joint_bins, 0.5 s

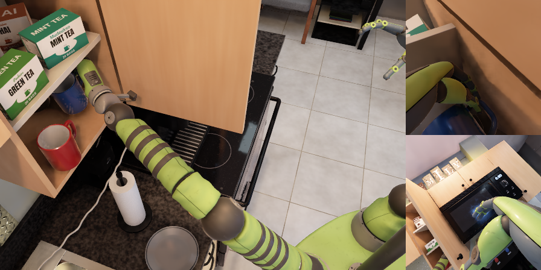R joints -53 -36 -9 114 2 14 45, 339 -110 740, 20 98 -7, 89 -15 43, 118, tips 15 -28 141, 23 110 144, 6 110 144. L joints 32 22 26 56 -72 -2 33, 820 584 635, 86 28 -43, -45 4 -89, 6, tips 16 -31 147, 22 -53 144, 6 -50 144. Torso joints 595. Camera -51 650 1308, 54 -31 -78, -51 -86 -1

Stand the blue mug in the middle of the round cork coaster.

128 128 128 128 128 128 128 255 128 128 128 128 128 128 128 128 128 113 124 101 129 118 120 152 0 127 128 127 128 128 128 128 127 129 128
